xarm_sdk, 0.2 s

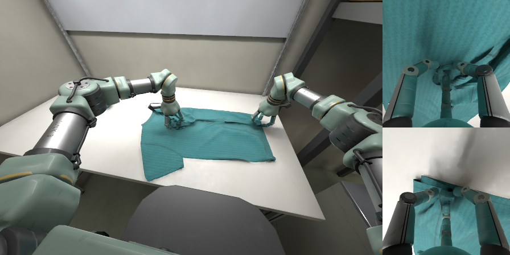R 693 -256 33, 19 0 -98, -95 26 -18, 34, tips 0 -25 147, 22 12 147, -22 13 146. L 588 212 30, 0 0 -100, 64 76 0, 34, tips 0 25 147, 22 -12 147, -21 -13 147. Base. Camera 108 15 499, 70 14 -70, 19 -98 0
right.set_servo_cartesian([692.8, -255.7, 32.7, -169.7, 2.9, -104.8])
right.set_gripper_position(206)
right.move_thumb(0.0, -25.3, 146.7)
right.move_index(21.7, 12.3, 146.9)
right.move_middle(-21.8, 13.0, 146.4)
left.set_servo_cartesian([587.8, 211.9, 30.3, 180.0, -0.2, 139.9])
left.set_gripper_position(201)
left.move_thumb(0.0, 24.8, 146.7)
left.move_index(21.5, -12.4, 146.6)
left.move_middle(-21.3, -12.7, 146.8)
base.move(0.0, 0.0, 0.0)

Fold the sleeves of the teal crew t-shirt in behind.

right.set_servo_cartesian([693.0, -254.4, 24.2, -170.0, 2.9, -104.8])
right.set_gripper_position(204)
right.move_index(21.7, 12.8, 146.9)
right.move_middle(-21.7, 13.0, 146.4)
left.set_servo_cartesian([588.1, 212.5, 21.1, 180.1, 0.0, 139.7])
left.set_gripper_position(202)
left.move_thumb(0.0, 24.6, 147.3)
left.move_index(20.9, -11.9, 146.8)
left.move_middle(-21.7, -12.6, 147.2)
base.move(-0.1, 0.1, 0.0)
